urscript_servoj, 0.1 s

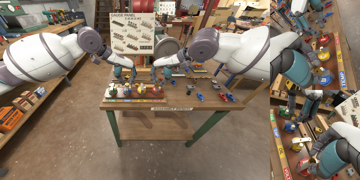R joints 131 59 -91 122 79 -54 22, 685 -127 118, 4 3 -100, 71 70 5, 19, tips 21 38 153, 34 77 155, 9 78 155. L joints 112 47 -68 114 89 -65 -5, 687 47 117, 2 -3 -100, -36 93 -4, 19, tips 21 -39 153, 33 -78 155, 9 -78 155. Torso joints 275. Base. Head 0 43. Camera 262 0 449, 73 0 -68, 0 -100 0
servoj([2.2851, 1.0365, -1.5893, 2.1259, 1.3826, -0.9367, 0.3906]) # right
rq_move(215) # right
set_thumb([0.021, 0.038, 0.153]) # right
set_index([0.034, 0.077, 0.155]) # right
set_middle([0.009, 0.078, 0.155]) # right
servoj([1.9590, 0.8247, -1.1907, 1.9850, 1.5465, -1.1358, -0.0844]) # left
rq_move(215) # left
set_thumb([0.021, -0.039, 0.153]) # left
set_index([0.033, -0.078, 0.155]) # left
set_middle([0.009, -0.078, 0.155]) # left
set_torso([0.275])
set_base([0.000, 0.000, 0.0000])
set_head([0.0014, 0.7502])

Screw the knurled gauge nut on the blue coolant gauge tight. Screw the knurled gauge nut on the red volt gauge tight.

servoj([2.2484, 1.0268, -1.5542, 2.0259, 1.6840, -0.9108, -0.1040]) # right
rq_move(214) # right
set_thumb([0.021, 0.039, 0.153]) # right
servoj([1.9527, 0.8414, -1.1969, 2.0877, 1.2849, -1.1530, 0.3408]) # left
rq_move(214) # left
set_thumb([0.021, -0.039, 0.154]) # left
set_base([0.000, 0.000, 0.0002])
